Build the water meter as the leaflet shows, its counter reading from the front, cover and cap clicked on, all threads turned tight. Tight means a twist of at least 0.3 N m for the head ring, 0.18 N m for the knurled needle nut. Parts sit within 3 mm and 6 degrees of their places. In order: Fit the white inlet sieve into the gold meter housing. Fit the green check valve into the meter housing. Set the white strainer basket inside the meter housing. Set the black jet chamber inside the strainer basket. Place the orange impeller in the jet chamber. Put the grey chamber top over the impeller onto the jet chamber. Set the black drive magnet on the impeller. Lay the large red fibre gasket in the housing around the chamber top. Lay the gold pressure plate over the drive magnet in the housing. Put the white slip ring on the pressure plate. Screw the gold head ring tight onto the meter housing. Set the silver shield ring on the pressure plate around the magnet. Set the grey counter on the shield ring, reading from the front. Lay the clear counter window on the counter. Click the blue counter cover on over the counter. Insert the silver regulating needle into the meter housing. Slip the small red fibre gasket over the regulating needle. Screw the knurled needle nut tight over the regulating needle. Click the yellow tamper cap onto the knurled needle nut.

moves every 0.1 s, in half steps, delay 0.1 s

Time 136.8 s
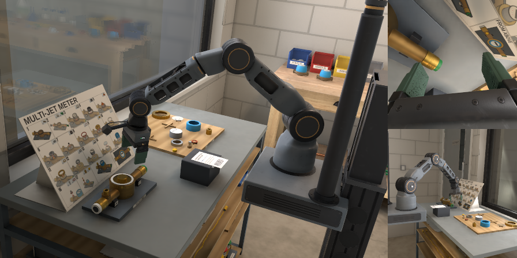C522 R465655550489598515439482577094e542558544

R509508612519470499500
R509508612519470499500
R509506612519470499500
R508506609519470499500
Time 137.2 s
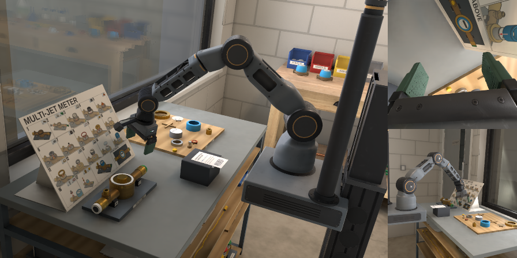C522 R467657574484596524423473558094e543558553

R510508610518470497500
R509508612519470495500
R508506613521470496500
R507506611521470496500
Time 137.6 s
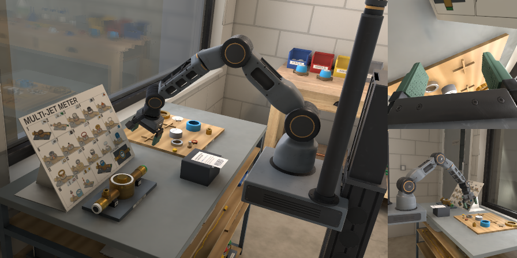C522 R469658598480592533412469535094e544560563

R509506612521470496500
R509506612522472494500
R509506612522472494500
R507506611520472493500
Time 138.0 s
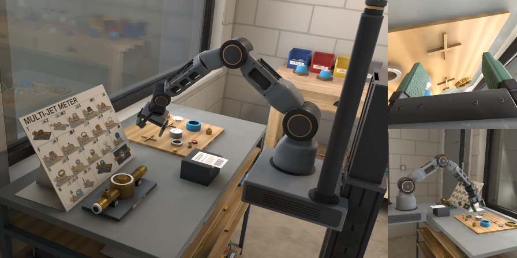C522 R472660624475587543405469507094e545564573

R507506611521474491500
R507504611524474491500
R507504611524474491500
R509504612524474491500
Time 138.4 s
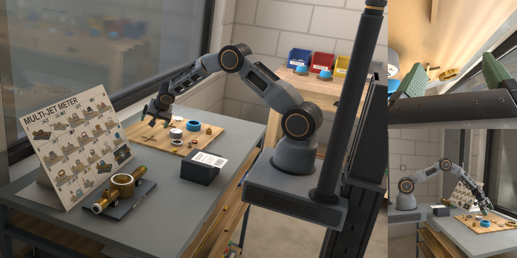C522 R473661645472582550404476486094e546571583

R509506612522474490500
R507506611522474490500
R507504611522476490500
R507504608525478489500
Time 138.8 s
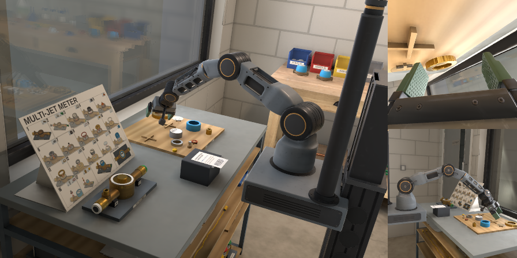C522 R476662669468576557407488464094e547583593

R507504595522480490500
R504504569516486493500
R501500542509492496500
R499500518
